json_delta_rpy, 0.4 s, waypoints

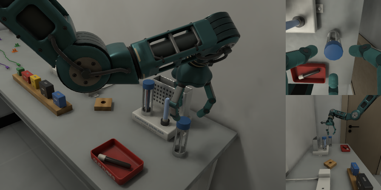R 517 168 1003, 0 0 -100, 25 -97 0, 61, tips 0 -39 152, 33 19 152, -34 20 152. Base. Camera 355 -341 1352, 7 86 -51, 100 -6 4

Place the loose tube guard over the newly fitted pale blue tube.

{"arm": {"position": {"x": 0.1, "y": 0.1, "z": -21.6}, "rotation": {"roll": 0.0, "pitch": -0.1, "yaw": -0.9}, "grip": 0.35, "thumb": {"thumb_x": 0.0, "thumb_y": 5.0, "thumb_z": 0.0}, "index": {"index_x": -4.0, "index_y": -2.0, "index_z": 0.0}, "middle": {"middle_x": 4.0, "middle_y": -2.0, "middle_z": 0.0}}, "base": {"forward": 1.0, "left": 0.0, "turn_left": 0.0}}
